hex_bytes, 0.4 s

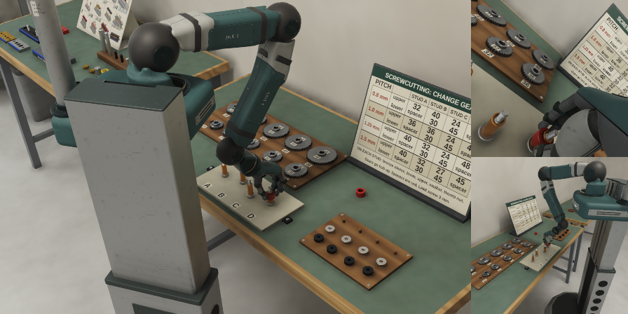R -6 1130 1465, 2 100 1, 86 -2 50, 19, tips 14 29 124, 24 62 126, 6 64 125. Base. Camera 1173, -5 56 83, 100 9 0

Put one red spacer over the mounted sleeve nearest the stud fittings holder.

8007FB89D800800800F4B800800800800800800800800800800800800
